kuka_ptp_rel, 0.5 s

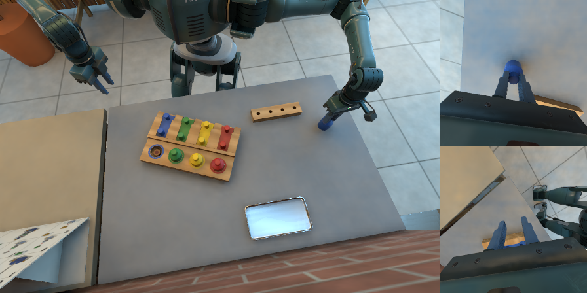R joints 132 50 -125 124 -68 76 -28, 361 -201 172, 0 0 -100, -100 -3 0, 32. L joints 96 119 -101 106 -94 85 20, 209 593 59, 1 -1 -100, 53 -84 1, 20. Torso joints 388. Base. Camera 694 323 728, -36 -13 -92, -28 96 -3

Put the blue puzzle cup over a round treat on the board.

R: PTP_REL {A1 -0.33, A2 0.01, A3 -0.26, A4 0.20, A5 -0.49, A6 -0.42, A7 0.18}
L: PTP_REL {A1 3.64, A2 -4.39, A3 3.79, A4 12.38, A5 1.36, A6 7.88, A7 16.53}
L: GRIP(12.3)
SET_torso({t1 3.4})
